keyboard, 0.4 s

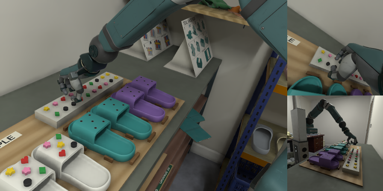R -168 429 661, -3 100 -1, -75 -1 66, 14, tips 17 27 107, 17 67 108, 6 44 74. Base. Camera 518, 8 50 86, 99 -16 0

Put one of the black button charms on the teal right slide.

> a11 f38 w8 e1
